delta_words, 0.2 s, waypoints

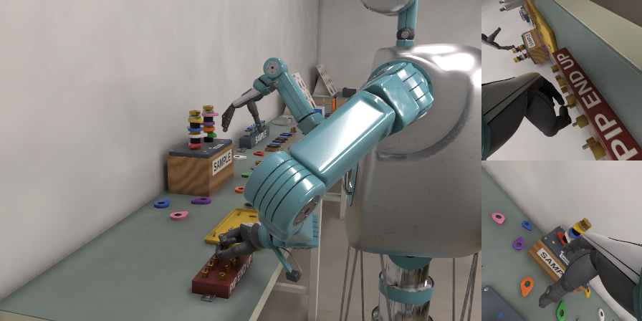R 8 298 1587, 0 100 0, -99 0 16, 96, tips 15 -12 123, 21 106 124, 4 106 125. L -58 464 994, -92 39 -7, 7 0 -100, 0, tips 17 -35 106, 19 -55 108, 6 -44 68. Base. Camera 517, 0 25 97, 100 0 0

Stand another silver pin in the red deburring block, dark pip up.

R right 0 cw 1 L right 9 up 25 away 35 tipaway 3 ccw 8 tipright 16 open 6t500503500i499494500m500500503 B499500500
